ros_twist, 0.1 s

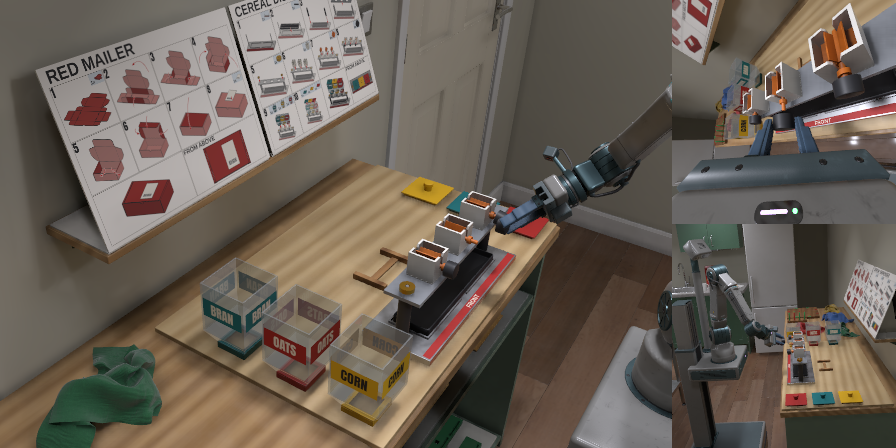R 435 -101 208, 60 58 -55, 2 -70 -71, 31. Base. Camera 52 1110 967, 46 -71 -54, -82 -56 4

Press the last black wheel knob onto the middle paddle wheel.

twist: {linear: {x: 0.000, y: 0.000, z: 0.000}, angular: {x: 0.00, y: 0.00, z: 0.00}}
gripper: {position: 0.021}
cmd_vel: {linear: {x: 0.000, y: 0.000}, angular: {z: 0.00}}
